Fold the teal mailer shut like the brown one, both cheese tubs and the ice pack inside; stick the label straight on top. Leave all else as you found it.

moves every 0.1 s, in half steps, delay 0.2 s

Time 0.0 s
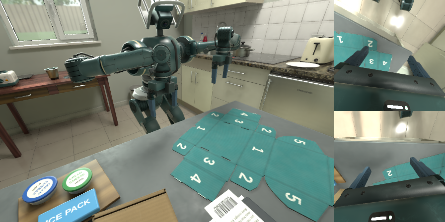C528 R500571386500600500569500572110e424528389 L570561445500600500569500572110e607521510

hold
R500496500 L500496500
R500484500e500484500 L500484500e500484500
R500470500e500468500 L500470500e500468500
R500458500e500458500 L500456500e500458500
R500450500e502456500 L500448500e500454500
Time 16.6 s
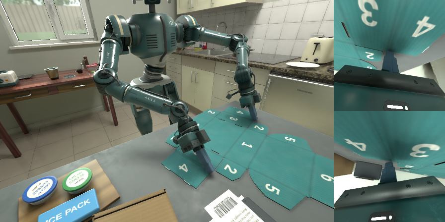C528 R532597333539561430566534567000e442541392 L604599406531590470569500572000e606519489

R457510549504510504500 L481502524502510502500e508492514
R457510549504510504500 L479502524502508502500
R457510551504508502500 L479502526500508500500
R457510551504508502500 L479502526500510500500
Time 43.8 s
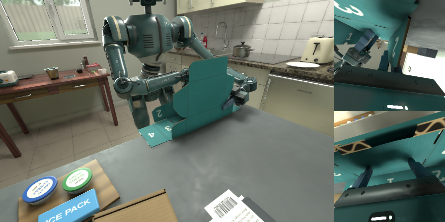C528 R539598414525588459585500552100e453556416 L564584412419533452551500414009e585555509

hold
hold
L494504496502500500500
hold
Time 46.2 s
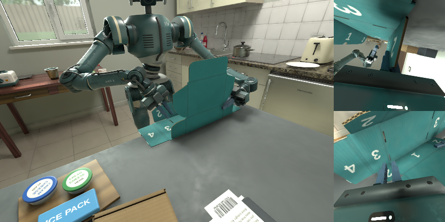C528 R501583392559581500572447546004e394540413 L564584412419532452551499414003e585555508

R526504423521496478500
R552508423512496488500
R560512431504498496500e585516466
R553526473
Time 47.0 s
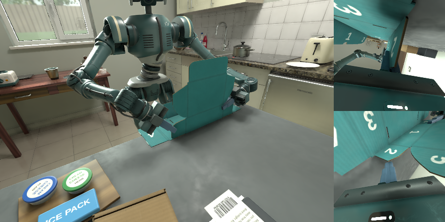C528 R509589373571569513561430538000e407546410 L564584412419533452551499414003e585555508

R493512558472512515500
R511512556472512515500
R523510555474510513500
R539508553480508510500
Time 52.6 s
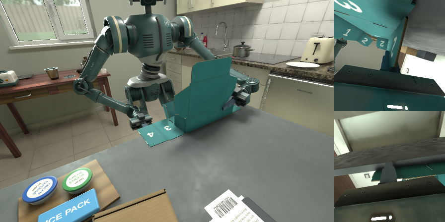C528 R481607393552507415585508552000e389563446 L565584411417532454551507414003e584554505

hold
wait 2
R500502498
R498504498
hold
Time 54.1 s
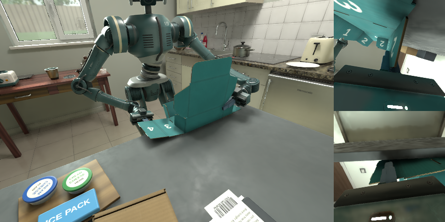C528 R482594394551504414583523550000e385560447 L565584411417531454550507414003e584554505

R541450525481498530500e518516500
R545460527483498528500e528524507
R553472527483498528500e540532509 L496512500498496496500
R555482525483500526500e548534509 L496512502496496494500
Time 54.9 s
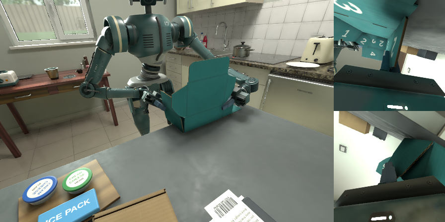C528 R499578402551504414567561542000e397568446 L564584411418533453551504414003e584554507

R523492475
R508498490
hold
hold
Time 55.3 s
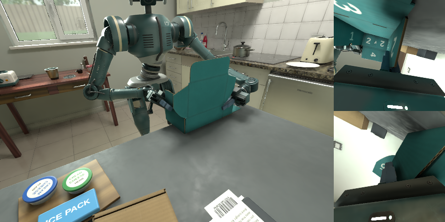C528 R505575395551505414565564542000e402569444 L564584411418533453551503414003e584554507

R514486506500500498500
R528474515502500496510
R534478517508500486509
R534492517515500476520
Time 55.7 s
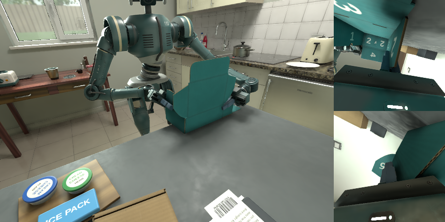C528 R508573397551504414565563542000e404570444 L564584411418532453550503414003e584554507

R526504513517502472500
R522510511519500468523
R516518506521502468500e514510512
R508522504523502469517
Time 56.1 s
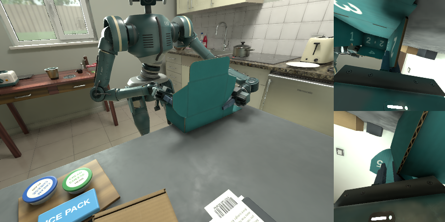C528 R512572399551504414576544548027e409574448 L565584411418533453550503414003e585554507

R504526500527502473500
R502528500527502477500
R500520500516502484500
hold
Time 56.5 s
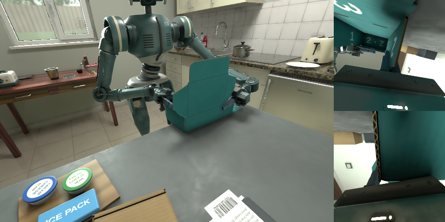C528 R513576400551509414584518552044e410575451 L565584411418533453550503414003e585554507

hold
hold
R500518502518502500504 L494512500500498498500
R496530506532504501508 L492512500498498498500
R494538510538506501500
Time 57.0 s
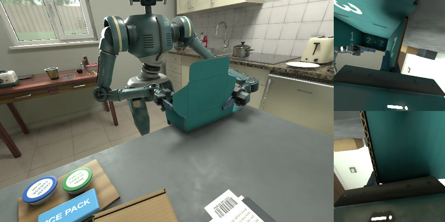C528 R513577400550510414585514551044e411575452 L565584411418533453550503414003e585555507

R492536508538506503500
R494532506538504509500
R494530504536502517504e516502484
R494526504534500521500e521500478
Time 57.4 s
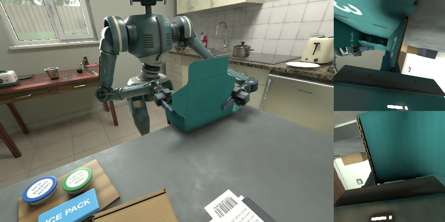C528 R512583402547532418587500550052e413576454 L565584412418533453551501414003e585555507

R494524502534500521500e524500481
R496522498534500521500e533502479
R498518492532500521500e537502475
R500518486532500521500
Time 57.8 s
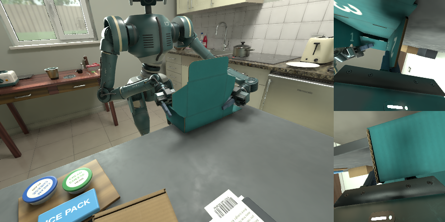C528 R511588402541558430587499550056e418576449 L564584412418532453551501414003e585555508

R502518482529500523497
R504520480527502527500
R505520478521502527488
R502512484514500516500
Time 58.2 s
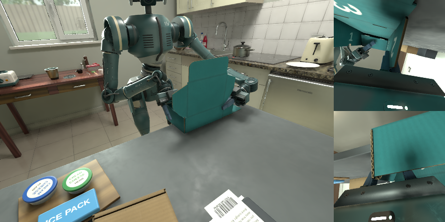C528 R512591400530579446587502550053e429576443 L564584411418532452551501414003e585555508

R500504492504500506485
R498500496
R500496498500502500485
R498496498
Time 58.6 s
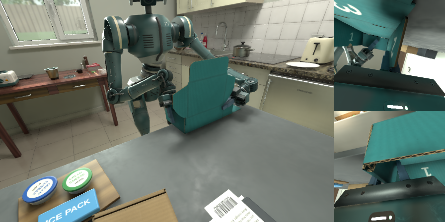C528 R512593398521586453586506550030e433575440 L564584411418532452551501414003e584555508

R498496498498500500490
R500498498498500500490
R502498498500500502492
R504498500
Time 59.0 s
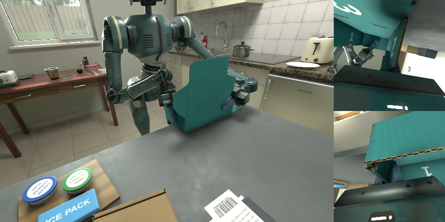C528 R512593397522585453586505550014e432575440 L564584411418531452551501414003e584555508

R504498500498502502500 L496512498502500496500
hold
R504500500498502502497
hold
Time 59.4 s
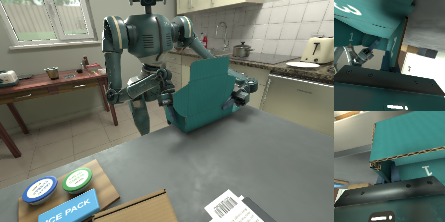C528 R511592397522586453586505550010e432575440 L564584411418531452551501414003e584555507

hold
R502512496498500504500
R500526496498498504500
R498534496
R498538498 L496512500
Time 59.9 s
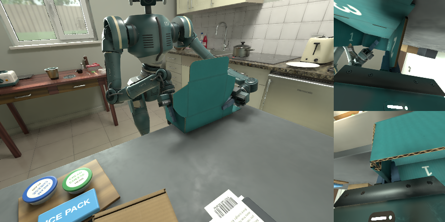C528 R511593397524585454586504552010e431575440 L564584411418533452551501414003e584555507

R498540498
R498538500500502508510
R498536498498502508503
hold
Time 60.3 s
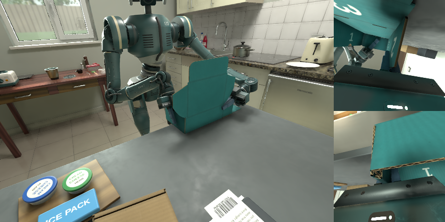C528 R511595397525585454585503552013e430575441 L564584411418533452551501414003e584555507

R500532496
hold
R500532498
hold
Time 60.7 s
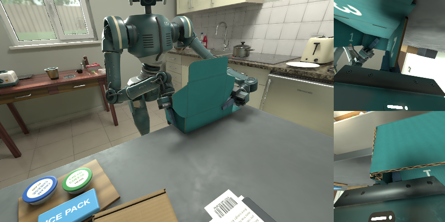C528 R511596397522586455585505552013e431575441 L564584411419533452551500414003e584555508

hold
R502534496
hold
R502536496
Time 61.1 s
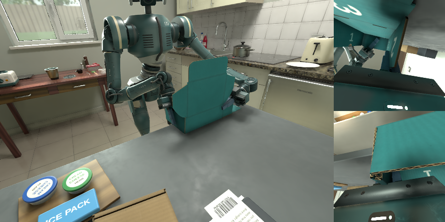C528 R511596397522587455585505552013e431575441 L564584411419533452551500414003e584555508

hold
hold
R502536496
hold
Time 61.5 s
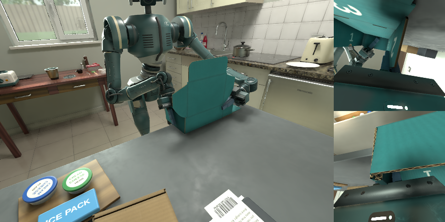C528 R511596397522587455585505552013e431575441 L564584412419533452551500414003e584555508

hold
hold
R502536496
hold
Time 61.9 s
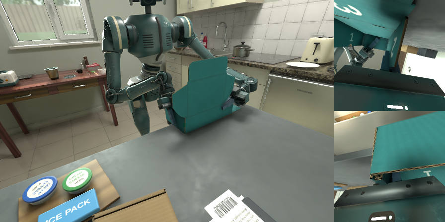C528 R511596397522587455585505552013e431575441 L564584412419533452551500414003e584555508

R502538494
hold
hold
hold
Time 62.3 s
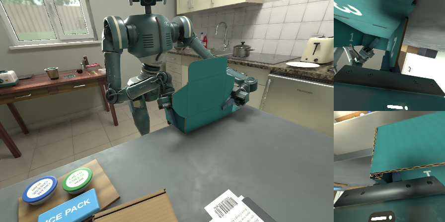C528 R511596397522587455585505552013e431575441 L564584412419533452551500414003e584555508

R504522496498502492500 L498508498502500500517
R504508496500500488500 L504500502
R504504494498502490500 L534480519
R502506494496502494500 L567466542502498500500
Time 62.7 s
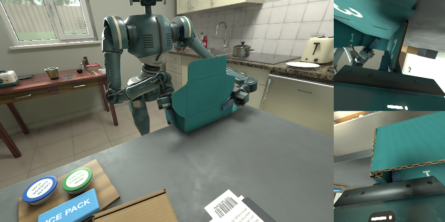C528 R511596398525587458585501552013e430576441 L564585412418533452551501414016e585555508

R502508496 L581466548504496502500
L577472544508492504500e531470531
L565478536516486508500
L553486529524480511480
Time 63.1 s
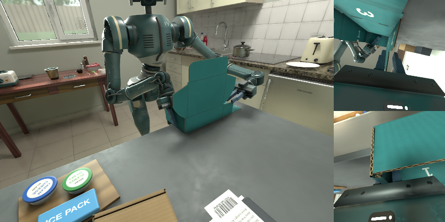C528 R512595397527586457586499551013e430576442 L580577421420533451554504416020e591550515

L534496515526476513500
L518502500526476513500
L510506496526478511500
L508508496526478511500
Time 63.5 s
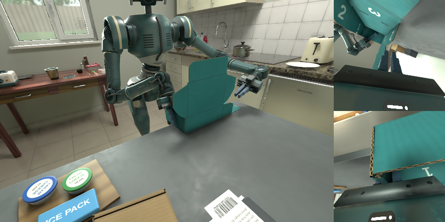C528 R512595397527586456586499551013e430575442 L588575425425537444565524428000e594547522

L508508494526476513500
L508508494526476513500
L506508494526476511500
L504510492526478511500
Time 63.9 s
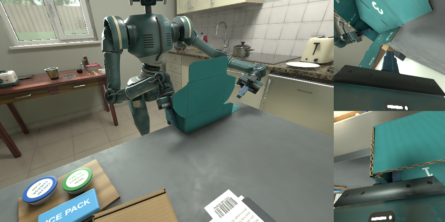C528 R512595397527586456586499551013e430575442 L590577424432542439574542447000e595546525

L502510492526478511500
L502508492524476511500
L500508494524476511500
L498510494526476513500
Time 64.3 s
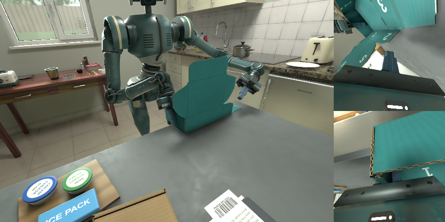C528 R512595397527586456586499551013e430575442 L590578423440549437577556470000e596545527

L498510492526476513500e510484502
R500512498 L496510492526478511500
R500518498 L496508494526478511500
R500526498498500500494 L496510494526476513500
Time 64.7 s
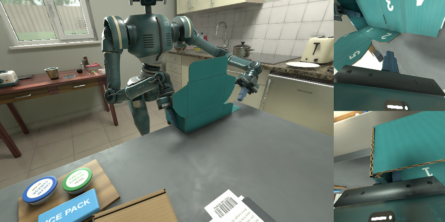C528 R512596397527586456586499551013e430575442 L590580421446556437575566496000e598542528

R500526496 L496510492526476513500
L496510492526476513500
L494510492526476513500
R502526496500500500497 L492512492524478511500
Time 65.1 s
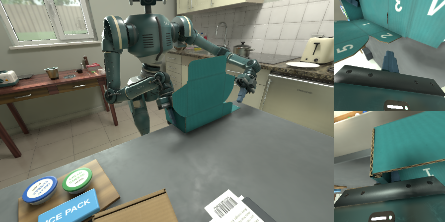C528 R511596398527586456586499552009e429575442 L588582420452564440567571522000e599540526

R502526496498500500497 L476526489516486504500
L460538491506494498500
L458532517500494488500
L463516541501492476500
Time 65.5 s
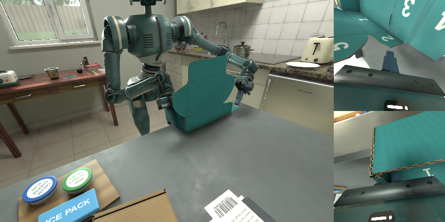C528 R511596398527586456586500552009e430575442 L583587419457570443561569538000e598540525

L461510543501490470500
L453512531501490468500
L446514517501488468500
L442512503501488470500
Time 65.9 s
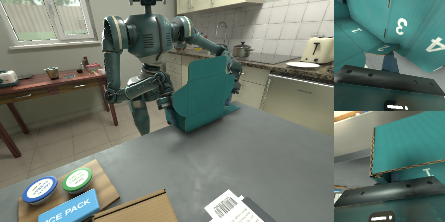C528 R511596398527586456585500552009e430575442 L574589427476576440572555542000e600538534

L438506487501490478500
L435502470500494486500
L441502453
L455502437500500498500e476528429
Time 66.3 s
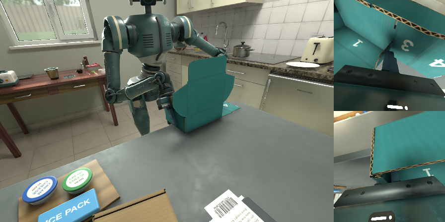C528 R511596398527586456585500552009e429575442 L560591426494579439577542547000e595546528

L478502425e480514428
L496500432
L496500492502500502500
L491502552504502502500
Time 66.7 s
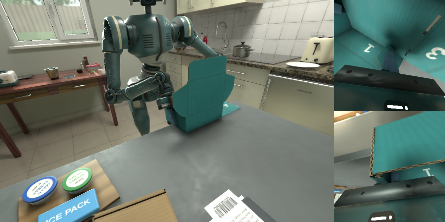C528 R511596398527586456586500552009e430575442 L554590412495579439578542547000e590550513

L495502550
hold
L500502498
hold
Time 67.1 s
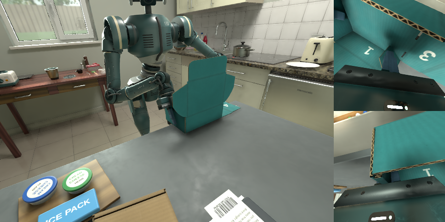C528 R511596398527586456586500552009e430575442 L553590420494580440578542547000e592550519

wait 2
L502504496
hold
L502504496
hold
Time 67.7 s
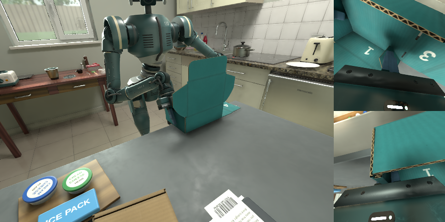C528 R511596398527586456586500552009e430575442 L553590419494580440578542547000e592550519

hold
L505502536502500502500
L512502574504502504500
L530500585506504504500
L546500577506504502500
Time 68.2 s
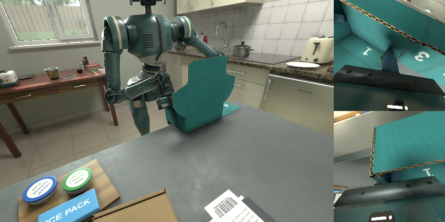C528 R511596398527586456586500552009e430575442 L554590427493580441577542547000e594548526

L554500573506504502500
L556500571506502504500
L552500575506502504500
L540500577506504504500
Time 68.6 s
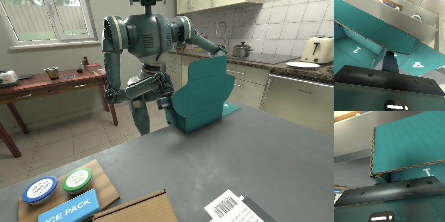C528 R511596398527586456586500552009e430575442 L565590444490582444578542547000e600535544

L506502576506504502500
L466504565506502502500
L439508521506502504500e498510492
L437510471508504504500
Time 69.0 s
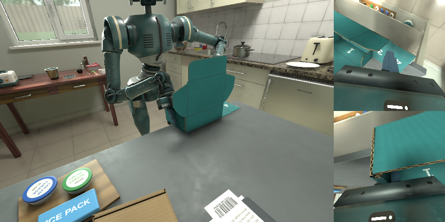C528 R511596398527586456586500552009e430575442 L566590461487584448578542547000e600522557

L475506439510506504500
L516500428514506508500
L518496420516506510500
R502526496 L498498418516508510500
